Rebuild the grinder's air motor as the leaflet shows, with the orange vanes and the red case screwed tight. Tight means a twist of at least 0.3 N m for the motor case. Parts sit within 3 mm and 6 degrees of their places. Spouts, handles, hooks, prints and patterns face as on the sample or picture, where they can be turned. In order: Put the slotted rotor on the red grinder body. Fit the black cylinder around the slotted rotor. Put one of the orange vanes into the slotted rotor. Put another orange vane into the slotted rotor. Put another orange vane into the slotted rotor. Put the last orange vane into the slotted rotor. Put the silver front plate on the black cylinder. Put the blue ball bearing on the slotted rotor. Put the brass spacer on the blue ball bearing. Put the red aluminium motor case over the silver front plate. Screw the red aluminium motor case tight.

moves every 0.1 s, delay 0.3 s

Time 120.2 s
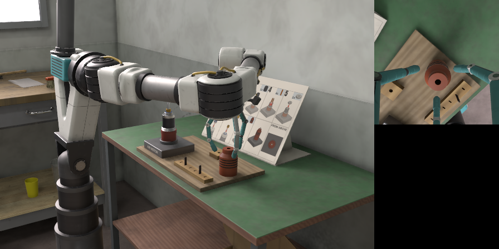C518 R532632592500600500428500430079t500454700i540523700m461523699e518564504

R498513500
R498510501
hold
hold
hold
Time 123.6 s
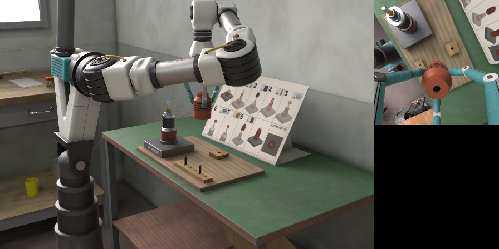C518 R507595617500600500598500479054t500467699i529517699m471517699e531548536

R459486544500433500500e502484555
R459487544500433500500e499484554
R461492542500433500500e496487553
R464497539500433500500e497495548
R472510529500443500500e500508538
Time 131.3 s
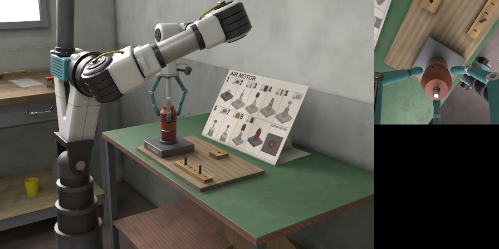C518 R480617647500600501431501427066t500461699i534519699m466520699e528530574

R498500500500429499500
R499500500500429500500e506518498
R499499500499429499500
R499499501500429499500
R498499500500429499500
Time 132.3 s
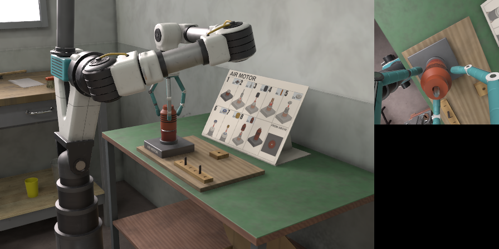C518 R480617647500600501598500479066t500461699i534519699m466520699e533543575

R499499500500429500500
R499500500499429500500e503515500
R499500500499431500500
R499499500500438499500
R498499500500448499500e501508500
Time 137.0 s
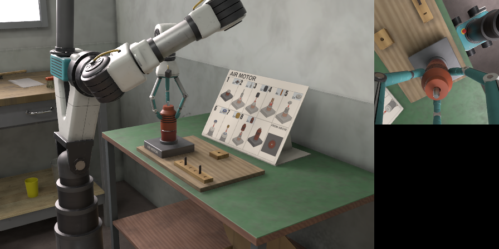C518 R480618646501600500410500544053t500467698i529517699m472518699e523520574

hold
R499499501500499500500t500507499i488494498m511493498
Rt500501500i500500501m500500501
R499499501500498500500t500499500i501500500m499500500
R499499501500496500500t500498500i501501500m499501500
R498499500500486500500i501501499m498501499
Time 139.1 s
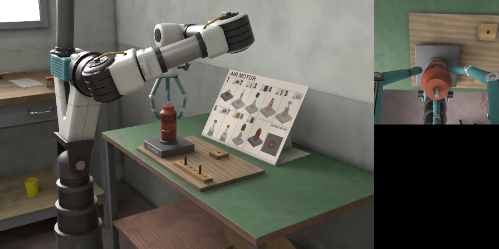C518 R480618647501600500530500405066t500460700i534519699m466520699e531537575

R499499500500429500500
R499499500500429499500e504515499
R498499500500429499500
R498499500500429499500
R498499501500429499500e503514500
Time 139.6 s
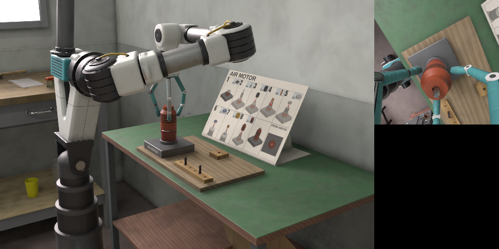C518 R480618647500600501598500479066t500460700i534519699m466520699e533544575

R499499501499429499500
R499499501499429500500e502511500
R498499500499431500500
R499499500500438500500
R498500500500448499500
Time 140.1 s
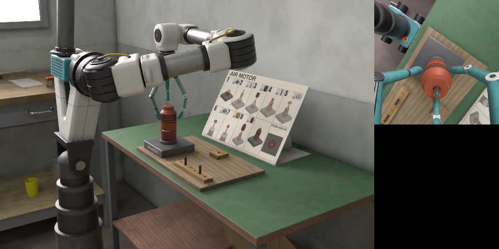C518 R480618647501600501566499575066t500460700i534519699m466520699e534549577

R499500500500466499500
hold
R498499501500494500500
hold
hold
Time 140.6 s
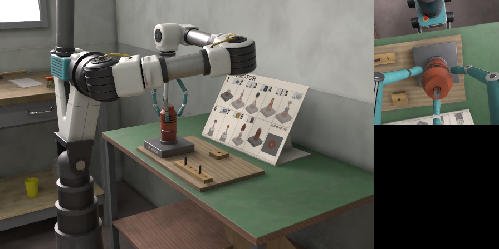C518 R480618647501600501504499600066t500460700i534519699m466520699e534553577

hold
Rt500505500i496498500m504498501
R499499500500501500500
Rt500505500i496498500m504498500
R499499500500502500500
Rt500509498i489494498m511494498
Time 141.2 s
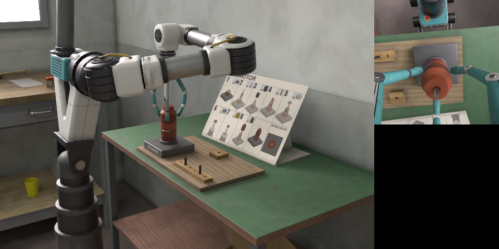C518 R480618647500600501503499600060t500464700i531518699m468518700e534553577

R498499500500504500500t500516496i480489495m519489495
R498499501500513500500t500519495i476486493m523487493e500495496
R498499501500525500500t500517496i477487493m521488494
R498498501500542500500t500515496i480488494m519489494
R498499501500557500500t500514497i481489495m518489495
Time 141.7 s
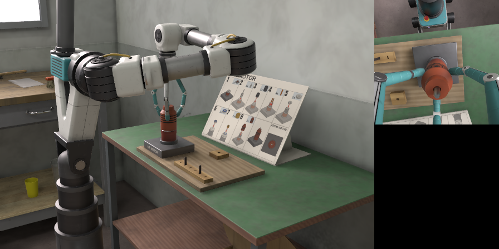C518 R480618646500600501509499600054t500467699i529517699m472517699e534553577

R499499501500566500500m517490495e499490495
R499498501500570500500i480489495m518490495
R499499501500571500500
R499499501500571500500e498487495
R499499501501571500500
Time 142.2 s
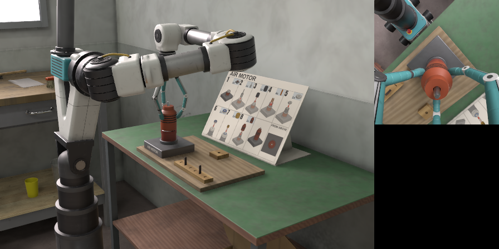C518 R480618646501600500578499563054t500467699i529517699m472516699e534548577

R499499501501571500500
R499499501501571500500
R499498501500571501500e498487493
R499499501500571501500i482489495m519491495
R499499501500571500500
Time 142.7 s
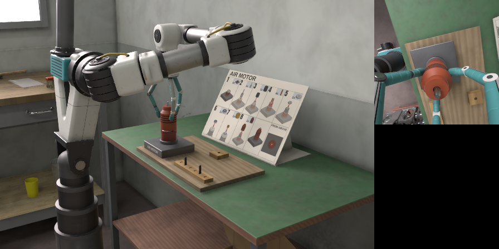C518 R480618646501600500593499463054t500467699i529517699m471516699e532543576

R499499501501571500500e496485494
R499499501501571500500
R500499500501572500500
R500499500500572500500e495486496
R499499500500571500500
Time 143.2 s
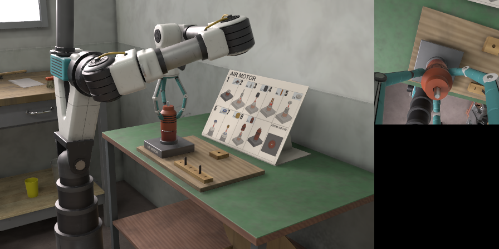C518 R480618647500600501513500401054t500467699i529517699m472517699e531536575

R499499500500571500500e494482495
R499499500501571500500
R499498500501571500500
R499499500500571500500e492482497
R499499500500570501500
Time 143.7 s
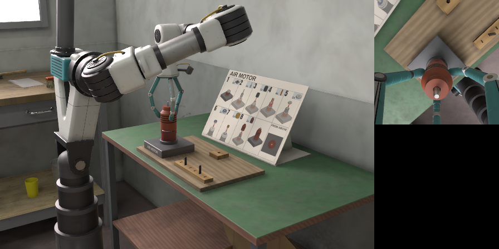C518 R480618647501600500420501440054t500467699i529517699m472517699e528529574

R499498500500563500500
R499498500500552500500
R499499500500534500500
hold
hold
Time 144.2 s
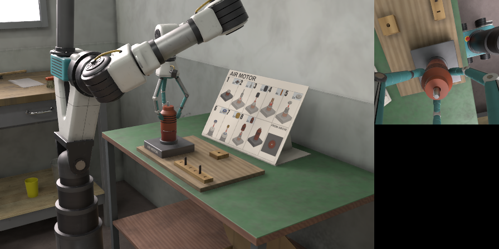C518 R480618647500600500405500533054t500467699i529517699m472517699e524522574

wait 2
Rt500510498i486491496m514492496
R498498500500499499500t500503499i495497499m505497499
R498498500500498499500t500499500i501500500m499500500
R498498500500496500500t500499500i501501500m499501500
R499499500500487500500t500498500i502501500m499501500e502503497
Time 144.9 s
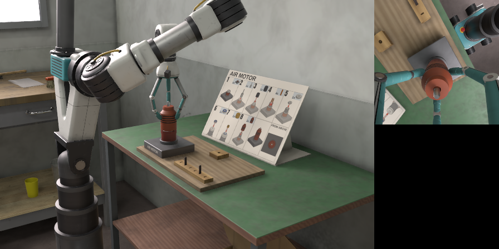C518 R480618647500600500411500546054t500467699i530517699m472517699e524521573

R499499500500475500500t500498500i502501500m499501500
R498499500500457499500t500496500i503501500m497502500
R498499500500443499500t500497500
R499499501500434499500e510521499
R499499501500430500500t500499500m498501500
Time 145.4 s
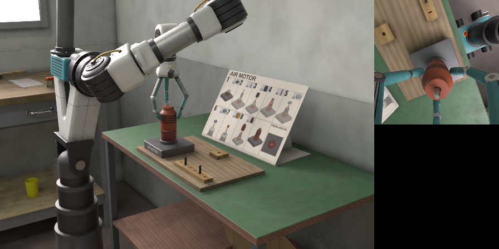C518 R480618647500600501402500520061t500463699i532519699m469518699e525522573

R499499500499429499500e509519499
R499499500500429499500
R498499500500429499500e507517499
R498500500500429499500
R498499501500429499500
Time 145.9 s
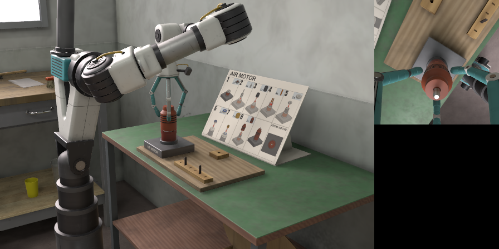C518 R480618647500600501431501427066t500461699i534519699m466520699e529531574

R499499501499429499500e506518501
R499499501499429499500
R499499500499429500500e504513499
R498500500500429500500
R498499500500430500500
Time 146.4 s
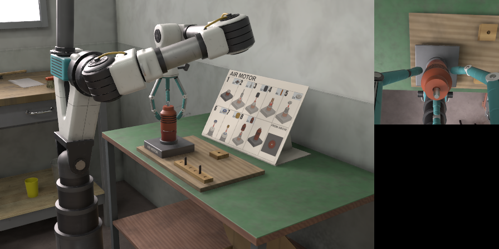C518 R480618647501600501530500405066t500461699i534520699m466520699e531538575

R498499500500429499500
R499499500500429499500e504514498
R498499500500429499500
R499499500500429499500
R499499501499429500500e503515501
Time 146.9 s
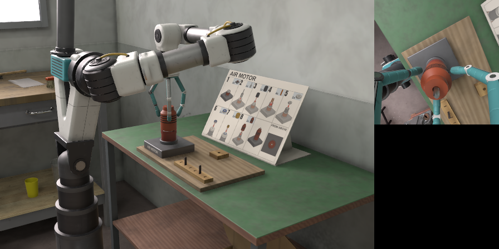C518 R480618647501600501598500479066t500461699i534520699m466520699e533544576

R499499501499429500500
R498499501499429499500e502511501
R498499500500431499500
R498499500500438499500
R499500500500448500500
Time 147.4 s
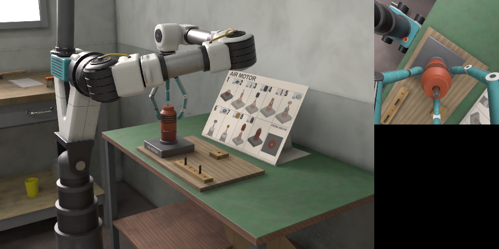C518 R480618647500600500566500575066t500461699i534520699m466520699e534550577

R499500500499466500500e501506499
hold
R498499501500494499500
hold
hold
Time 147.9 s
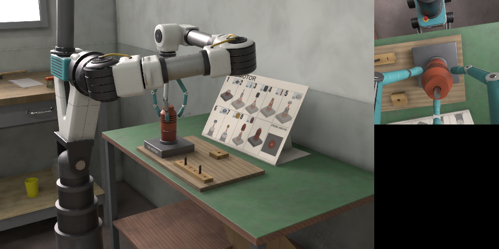C518 R480618647500600500504500600066t500461699i534520699m466520699e534553577

hold
R499499500500501500500t500504500i496498500m504497500
hold
Rt500504500i496498500
R498499500500501500500t500500501i499499500m501500500
R498499500500502500500t500506499i490494498m509495498
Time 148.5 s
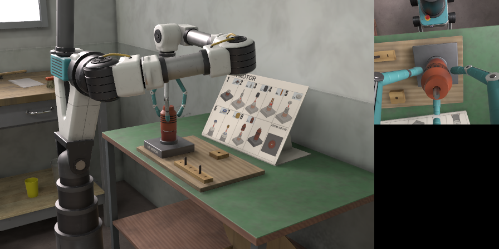C518 R480618647501600501503499600062t500463699i532519699m467519699e534553577

R498499500500504500500t500513497i482489496m517490496
R499499501500513500500t500517496i477487494m522487494
R499499500500525500500
R499499500500542500500e500494495
R498499500500557500500m520488494
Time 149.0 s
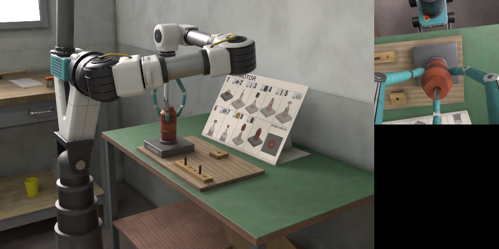C518 R480618647501600501506499600054t500467699i529517699m472517699e534552577

R498499501500566500500e499489496
R499499501500570501500
R499499501501571501500
R499499500501571500500e498488494
R498499501500571500500
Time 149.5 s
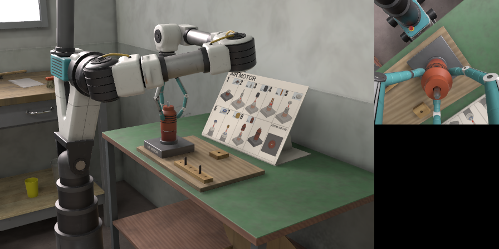C518 R480618647501600500571499570053t500467699i529517699m472517699e534549577

R499499501500571500500
R499499501500571501500
R499499501501571500500e498486493
R499499501501571500500
R499499501500571500500
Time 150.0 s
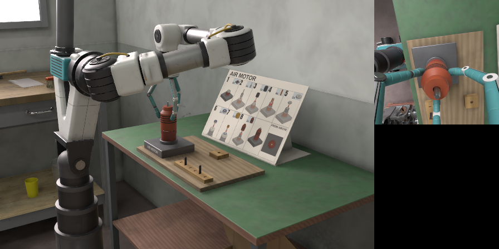C518 R480618646501600500596499473053t500467699i528517699m472516699e533544576

R499499501500571500500e496485496
R499499501500571500500
R499499501501571500500t500515497i480487494
R499499501501571500500e495483494
R499499500501571500500
